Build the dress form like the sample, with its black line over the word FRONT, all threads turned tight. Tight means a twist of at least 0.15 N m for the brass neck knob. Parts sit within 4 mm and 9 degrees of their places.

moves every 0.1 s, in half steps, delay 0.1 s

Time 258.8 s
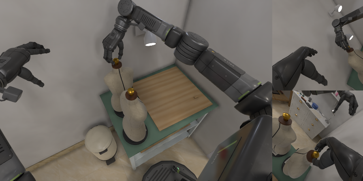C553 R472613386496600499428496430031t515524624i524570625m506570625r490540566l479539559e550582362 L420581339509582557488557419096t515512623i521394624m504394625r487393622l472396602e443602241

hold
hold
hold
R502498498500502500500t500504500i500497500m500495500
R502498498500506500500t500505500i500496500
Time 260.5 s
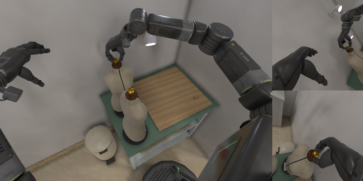C553 R473614386497600503405496532021t514530624i523567625m506565625r491540560l479539554e575581374 L420581339509582557488557419096t515512623i521394624m504394625r487393622l472396602e443602241

R502498496500608500500t503514496m500491497r499501498l500501498
R502496498500608498500t502513496m500492497
R502498498500608498500t502512497i499493498m500494498r500501499l500501499e409468450
R502498498500606498500t501510497i499494498m500495498l500501499
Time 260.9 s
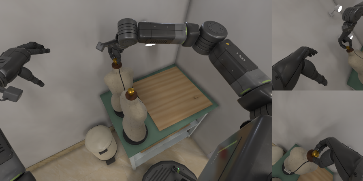C553 R473614385499600504452496588020t515530624i524566625m506564625r490541557l478541552e565578369 L420581339509582557488557419096t515512623i521394624m504394625r487393622l472396602e443602241

R502496498502604498500t501509498i499495499m501496499r500502499
R502498498500602500500t501508498m501497499
R504498496500570500500
R504498498500528500500t501508498i499496499m500497499
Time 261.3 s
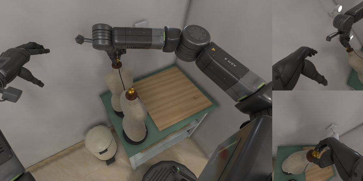C553 R473614385502600503525496597021t515529624i524566625m506564625r490542556l478542551e545575356 L420581339509582557488558419096t515512623i521394624m504394625r487393622l472396602e443602241

R506498498t501507499
Rt501506499i499496499m500497499
Rl500500501
Rt500505499i499497499m500498499
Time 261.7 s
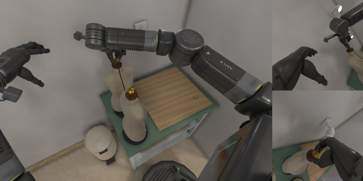C553 R473614385503600503537496593021t516529624i524566625m506564625r490543556l478542551e542575353 L420581339509582557488558419096t515512623i521394624m504394625r487393622l472396602e443602241

R504498500500498500500t500502500i500499500m500499500
R504498500500492500500t500499500i500501500m500501500l500500499e504492502
R504498500500462500500t500499500m500501500l500500499
R504498500500426500500t500498500i500502500m500502500
